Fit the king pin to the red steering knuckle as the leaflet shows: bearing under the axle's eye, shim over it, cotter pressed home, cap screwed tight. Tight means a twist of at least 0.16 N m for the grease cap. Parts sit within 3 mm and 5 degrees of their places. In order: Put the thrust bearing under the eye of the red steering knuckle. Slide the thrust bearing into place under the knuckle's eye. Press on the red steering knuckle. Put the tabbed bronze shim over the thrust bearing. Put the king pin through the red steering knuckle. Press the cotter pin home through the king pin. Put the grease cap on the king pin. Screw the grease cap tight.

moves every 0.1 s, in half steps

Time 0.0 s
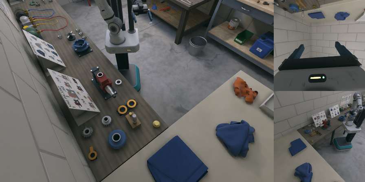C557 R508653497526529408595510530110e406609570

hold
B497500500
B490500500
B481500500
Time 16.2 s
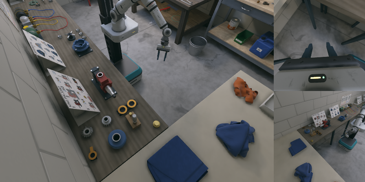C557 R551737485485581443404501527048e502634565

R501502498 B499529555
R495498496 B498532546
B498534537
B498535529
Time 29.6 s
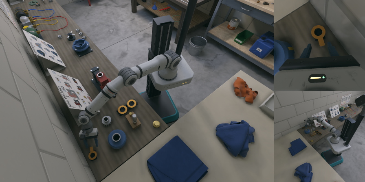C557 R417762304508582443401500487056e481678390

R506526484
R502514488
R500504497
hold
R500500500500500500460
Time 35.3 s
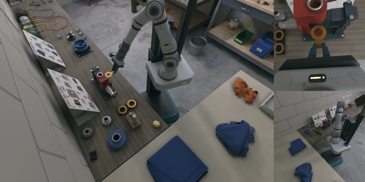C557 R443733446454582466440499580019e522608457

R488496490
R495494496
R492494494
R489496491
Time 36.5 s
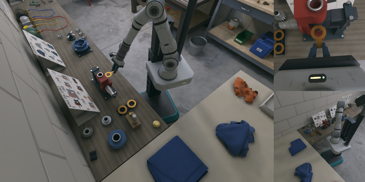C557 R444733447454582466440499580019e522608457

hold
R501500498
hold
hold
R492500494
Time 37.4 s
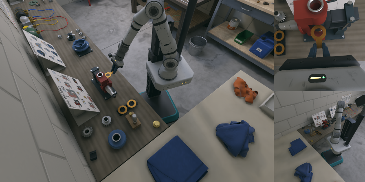C557 R443733446455583466440500580019e521608456

R485496490
hold
hold
R491498492
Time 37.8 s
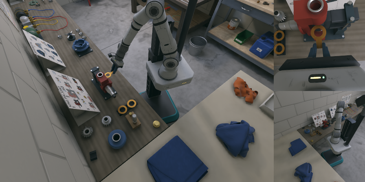C557 R443733446455583466440500580019e521608456

R497500497
R502500501
R505500504
R506500505
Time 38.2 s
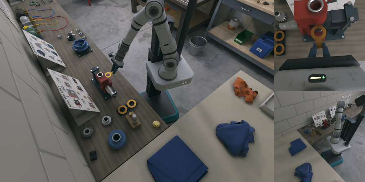C557 R443733446454582465440500580019e521608456

hold
hold
hold
R498500499
R495498496503500500500
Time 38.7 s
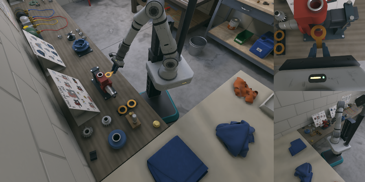C557 R444733447454582465440500580019e521608457

R495496496
R498492496
R497494497
R494498495
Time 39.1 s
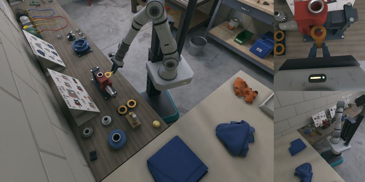C557 R443732446454582467440499580019e522608456

R494500495
hold
hold
hold
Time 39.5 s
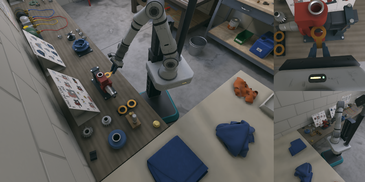C557 R442732445454582466440499580019e522608456

R488500490
R476500482
R466502475
R465500473
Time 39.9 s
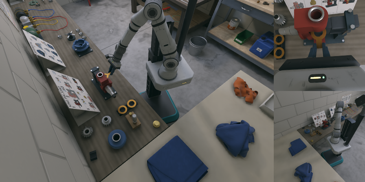C557 R437733442454582466440499580019e519609455

R469500474
R472500477
R480500483
R483500489
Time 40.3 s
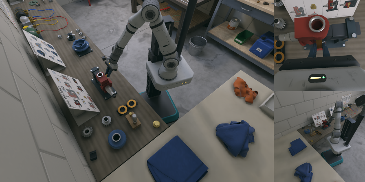C557 R432733438454582466440499580019e515611453

R492500494
hold
hold
R500500500500500500513
hold
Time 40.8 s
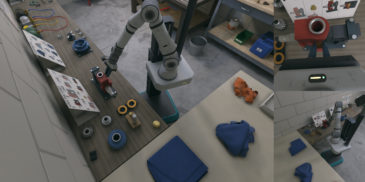C557 R431733437454582466440500580019e515611452

hold
hold
hold
hold
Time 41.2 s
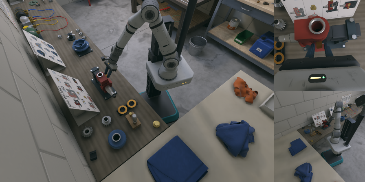C557 R431733437454582466440499580032e515611452

R504498501500500500532
R522486511
R547472513500496500500
R572460482500482500500
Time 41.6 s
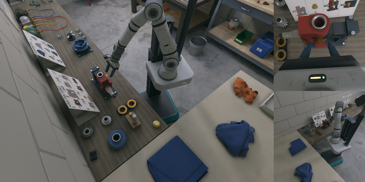C557 R437729439455582465438499579063e520609453

R589460439500470500500
R591464406501466498500
R589466392501464498500
R583470387500464497500
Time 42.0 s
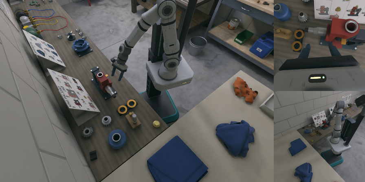C557 R455721419465583456421499562064e535604449

R577472382498466499500
R572476378498466499500
R571480374500468500500
R569486373501468498500
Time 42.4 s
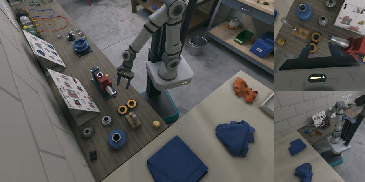C557 R469717394475583450410499543064e545602445

R566488373500468497500
R563494371498466499500
R560500371498466499500
R558506377500468500500
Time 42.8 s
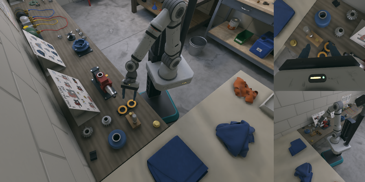C557 R482716368488584446402500521064e544603439

R552512390500470500500
R540512414498476499500
R529510441498484499500
R513504469498492499500
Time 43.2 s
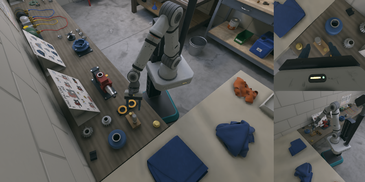C557 R489719353496584445400500506064e539605431

R505500488
hold
hold
R502522486500500500478
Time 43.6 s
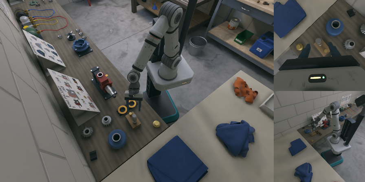C557 R489719352497583445400500506064e539605430

R503542474
R503548468500498500500
R502536476
R503528481
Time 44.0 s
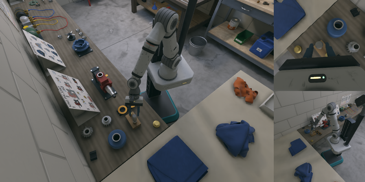C557 R490728346497583445400500505042e533608423

R501524483
R499516489
hold
hold
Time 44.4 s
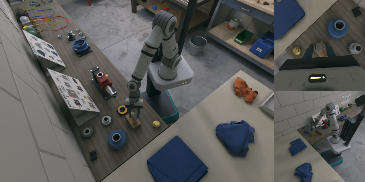C557 R489730344497583445400500505042e531609419

R500498500500500500476
R500500500
hold
hold
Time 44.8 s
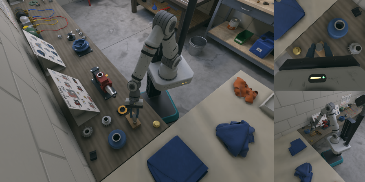C557 R490730344497583445400500505029e531609420

hold
hold
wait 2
R500470500
R500440500
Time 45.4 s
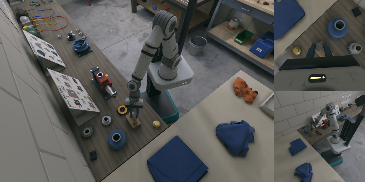C557 R490729344498584445400500505029e532609420

R498410499
R499396507
R496388523497502500500
R497386547496504502500
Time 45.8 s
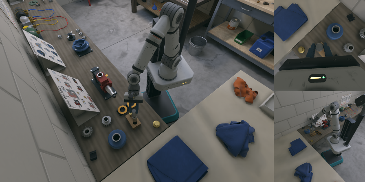C557 R490710346498584446400501505029e542604431

R494382567496506502500
R487382578497506500500
R474388588499510502500
R462398596499514502500
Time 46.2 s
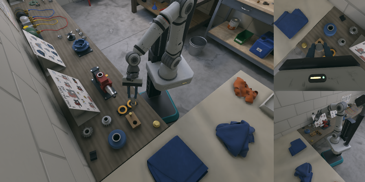C557 R487688362495584445401500510029e556601447

R447414602499520502500
R433428606499522502500
R419448607499526502500
R408464605497530500500
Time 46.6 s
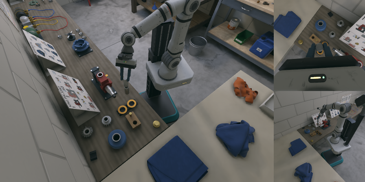C557 R475674384486584447403500525029e565601452

R399482603497536500500
R391496600499540502500
R388508597499542502500
R388514594499546502500
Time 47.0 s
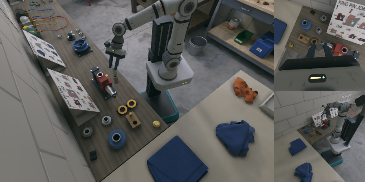C557 R455673404473584452413500550029e559601449

R390516588499548502500
R398516579499550502500
R421510561499542502500
R444506542499532502500
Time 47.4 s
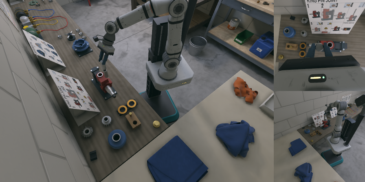C557 R435678421459583463433500575029e548601448

R472498521
R491496508500506500500
R499494502500502500500
hold
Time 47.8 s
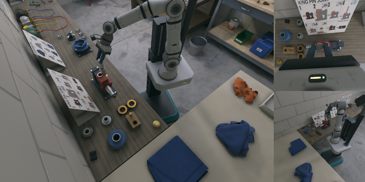C557 R431678424456584467439500580029e546602448

hold
R488498508
R473500514
R461504519
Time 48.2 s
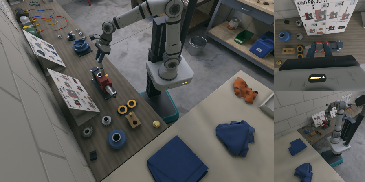C557 R429678425456583467440500580029e543602448

R459504521500500500500
R466502519
R476502514
R489508507500500500500
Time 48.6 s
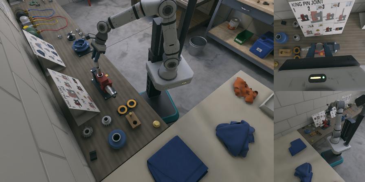C557 R421680429456584467439500580029e536604449

R497514503
R502524501
R502530501
R503544500
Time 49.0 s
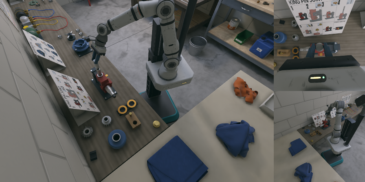C557 R421686429456584467439500580029e533604449

R501556498
R503566500
R503566500
R504566501
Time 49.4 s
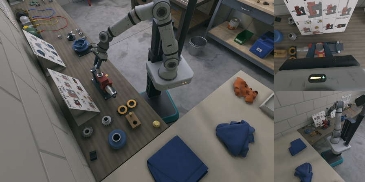C557 R421699429456583467440500580029e528606449

R504564501
R502564501
R502560501
R503548500
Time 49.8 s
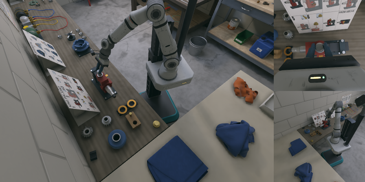C557 R421713429456584467440500580029e521608449

R503534500501500498513
R503516500
hold
hold
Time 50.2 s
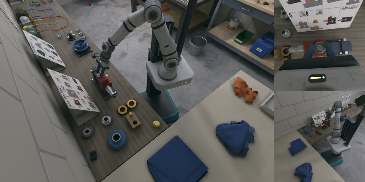C557 R421718429456584467440499580042e518610449

hold
hold
hold
R516476506500500500510
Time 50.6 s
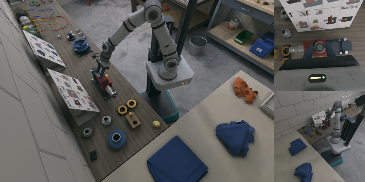C557 R421718429457584467439500580042e518610449

R536454504500496500500
R567458472499488502500
R589482431498478499500
R599506400498470499500
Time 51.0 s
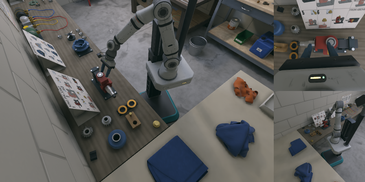C557 R435711420460584462432500573052e530605448

R599516393498466499500
R597526393498462499500
R592534392498460499500
R592540392497458497500
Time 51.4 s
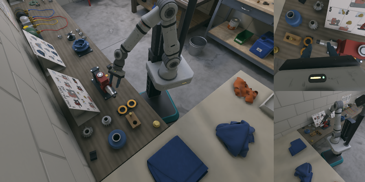C557 R454717398472584453415501553052e535604444

R592544395497458497500
R593550398498456499500
R591554399500456500500
R585558407500458500500
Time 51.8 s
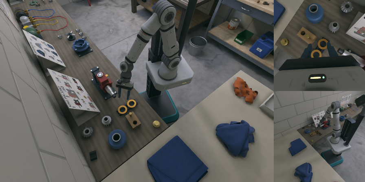C557 R472727377487584447403501525052e532605436

R575556416499462502500
R556546435499470502500
R537532455499478502500
R519516477
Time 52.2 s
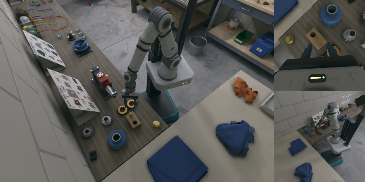C557 R482736364497583445400500506052e526609427

R506506492500496500500
hold
hold
R496520486500500500481
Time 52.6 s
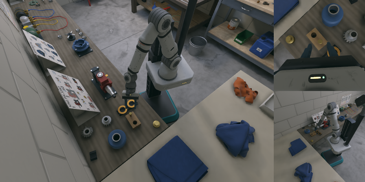C557 R483736364497583445400500506052e526609426

R494540476
R493548471
R496538476
R500530482
